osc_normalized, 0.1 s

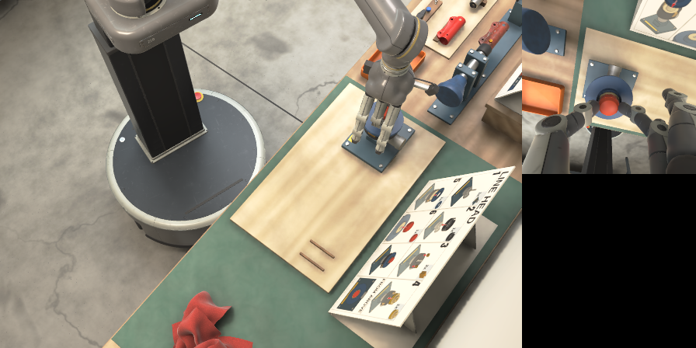R 610 338 158, -1 0 -100, 49 -87 -1, 31, tips 0 -28 176, 30 98 176, 0 26 178, -30 95 176. Camera 1171 -296 1477, -40 20 -89, 55 84 -5

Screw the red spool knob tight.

[0.000, 0.000, 0.000, -0.005, -0.004, -0.311, 0.79, 0.000, 0.000, 0.000, 0.000, 0.000, 0.000, 0.000, 0.000, 0.000, 0.000, 0.000, 0.000]
